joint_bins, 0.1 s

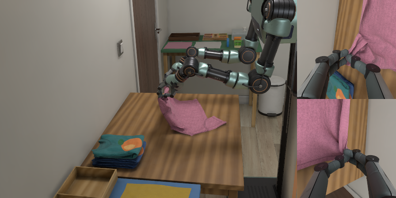R joints 5 -3 94 17 -62 -12, 590 -154 133, 61 29 -74, 76 4 64, 0, tips 0 -1 142, 12 2 143, -12 12 147. L joints 7 -4 103 15 -69 -6, 595 149 196, 63 -30 -71, -75 -4 -66, 0, tips 0 7 146, 12 -3 146, -12 -5 146. Torso joints 851. Base. Camera 416 1729 861, 14 -91 -39, -99 -13 -7

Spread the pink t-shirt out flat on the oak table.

133 128 120 127 128 128 0 128 128 128 128 128 128 128 128 128 133 129 120 129 130 129 1 128 128 128 128 128 128 128 128 128 128 128 128 128
